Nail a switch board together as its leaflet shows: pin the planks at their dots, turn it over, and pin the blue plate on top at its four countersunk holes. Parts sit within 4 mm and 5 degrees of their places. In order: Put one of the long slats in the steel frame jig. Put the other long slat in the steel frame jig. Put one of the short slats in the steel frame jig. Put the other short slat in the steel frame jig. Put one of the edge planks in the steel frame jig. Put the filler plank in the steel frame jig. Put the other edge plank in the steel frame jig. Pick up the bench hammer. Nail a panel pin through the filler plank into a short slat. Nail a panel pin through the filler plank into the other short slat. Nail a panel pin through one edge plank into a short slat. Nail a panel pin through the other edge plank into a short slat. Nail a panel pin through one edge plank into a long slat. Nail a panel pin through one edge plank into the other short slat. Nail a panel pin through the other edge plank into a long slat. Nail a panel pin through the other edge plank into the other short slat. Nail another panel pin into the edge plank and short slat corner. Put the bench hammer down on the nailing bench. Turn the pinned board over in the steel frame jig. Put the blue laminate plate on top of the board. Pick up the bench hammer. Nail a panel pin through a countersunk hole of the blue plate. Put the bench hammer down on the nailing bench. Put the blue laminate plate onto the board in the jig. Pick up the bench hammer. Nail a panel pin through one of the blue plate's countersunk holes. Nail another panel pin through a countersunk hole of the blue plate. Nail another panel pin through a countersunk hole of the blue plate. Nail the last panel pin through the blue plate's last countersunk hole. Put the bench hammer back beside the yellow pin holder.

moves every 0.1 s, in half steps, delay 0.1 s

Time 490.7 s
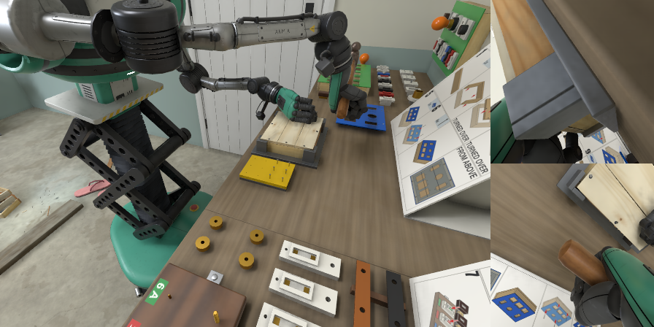C539 R570565376588541476468588534000t519565597i520542563m506542564r489538561l479534559e459520358 L552585412598517488512496599000t517461606i519449608m506456569r490459561l479461556e445582494

R471480476491490505500e492482453
R445464452478478510500e477470413 Le495500496
R431454439473474512500
R436464446477478512500 L498506499
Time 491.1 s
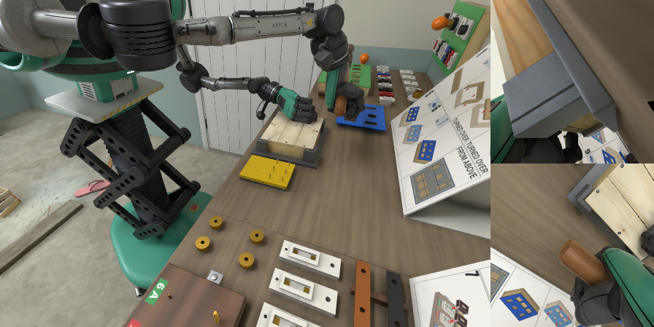C539 R566562372588541478463590523000t519565597i520542563m506542564r489538561l479534559e457517349 L552585412598517488513496599000t517461606i519449608m506456569r490459561l479461556e445582494

R462474466488486508500
R487506485
R496604489
R492670483
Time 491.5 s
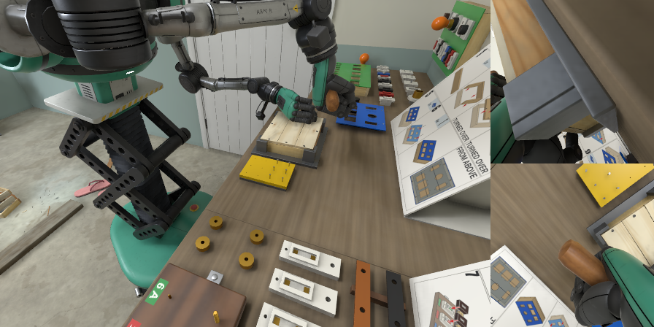C539 R557558365589543483457590506000t519565597i520542563m506542564r489538561l479534559e452514339 L552585412598517488512496599000t517461606i519449608m506456569r490459561l479461556e444582494

R494556493e498522495
R504376511e507438499
R504354515t507515476i501499500m499497500r502501496e508432501
R504444515509502500500i501498500m499496500r503501494
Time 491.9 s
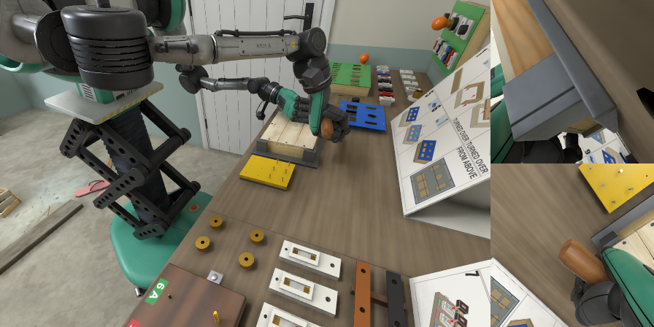C539 R557567363588543482457590506000t519565597i520542563m506542564r489538561l479534559e452517338 L552586411598517488512496599000t517461606i519450608m506456569r490459561l479461556e444582494

R533522530521514496500i502498500m499495500r503502492
R569530552537524490500i501497500r503502492
R569528561539526491500m501498500r502501492
R550518550532520492500i499497499m501501499r500501492
